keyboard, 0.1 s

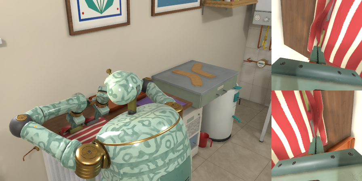R -238 739 1241, -32 88 35, -60 -47 64, 2. L -352 736 1142, -31 88 36, 60 47 -64, 2. Base. Camera 789, -1 42 91, 100 2 0

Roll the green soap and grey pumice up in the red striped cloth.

R> f1 s1 z18 L> d1 f2 s1 z18
